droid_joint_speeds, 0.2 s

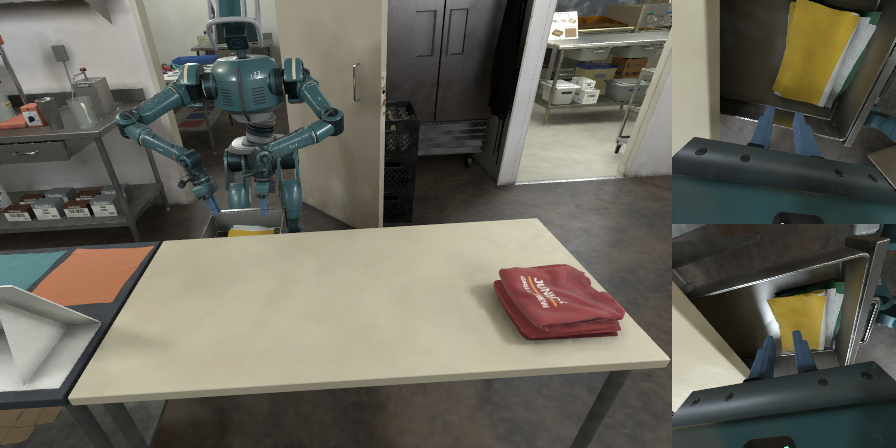R joints 75 37 -100 97 76 -56 -27, 467 -99 829, 11 26 -96, -99 1 -11, 25. L joints 69 28 -91 89 70 -73 -27, 483 86 830, 9 -9 -99, -100 0 -9, 27. Torso joints 423. Base. Camera 1708 356 1524, -85 0 -53, 2 100 -5

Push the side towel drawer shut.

[0.00, 0.15, -0.03, 0.34, -0.23, 0.01, 0.25, 0.80, 0.04, 0.21, 0.01, 0.35, -0.07, -0.05, 0.13, 0.73, 0.000, 0.000, 0.000, 0.00]
